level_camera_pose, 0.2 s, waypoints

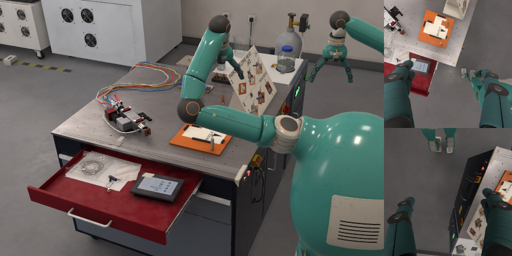R 523 784 1575, 0 100 0, -99 0 16, 126, tips 0 -75 146, 12 74 147, -12 74 147. L 90 726 1509, 6 94 33, 99 0 -16, 126, tips 0 75 145, 12 -74 147, -12 -74 147. Base. Camera 2002, -2 54 84, 100 3 0
R631696644500600500401500516126t500500500i500500500m500500500 L522681627506594533599500484126t500500500i500500500m500500500 B500500500

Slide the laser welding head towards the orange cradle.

R630696643500600500401500516126 L522681627506594534599500484126 B501498502
